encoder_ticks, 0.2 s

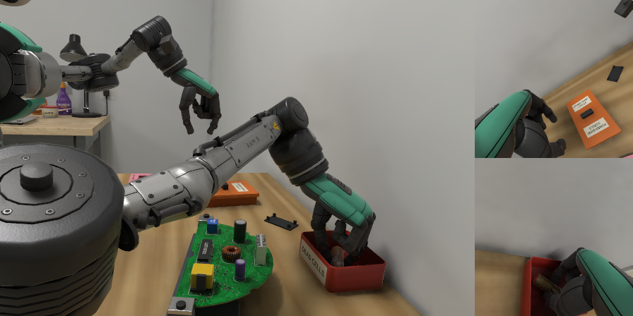R joints 83 26 -66 82 33 -91 74, 669 -132 820, -1 -1 -100, 89 -46 0, 5, tips 15 33 124, 16 61 125, 7 45 63, -10 43 56, -22 42 50. L joints 104 67 -71 130 67 -91 68, 488 206 958, 0 0 -100, -99 -14 0, 17, tips 14 -25 124, 15 -70 125, 7 -44 74, -10 -40 66, -21 -39 59. Torso joints 150. Base. Camera 420 -532 1071, 20 95 -23, 98 -20 6
2994,2348,1292,2983,2423,1011,2886,5,15,33,124,16,61,125,7,45,63,-10,43,56,-22,42,50,3234,2811,1242,3529,2814,1008,2820,17,14,-25,124,15,-70,125,7,-44,74,-10,-40,66,-21,-39,59,150,0,0,2048

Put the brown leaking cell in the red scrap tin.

2994,2348,1292,2984,2423,1010,2886,0,16,44,121,18,49,121,7,45,63,-10,44,55,-22,42,50,3234,2811,1241,3528,2814,1008,2820,17,15,-25,124,15,-70,125,7,-44,74,-10,-40,66,-21,-39,59,150,0,0,2048
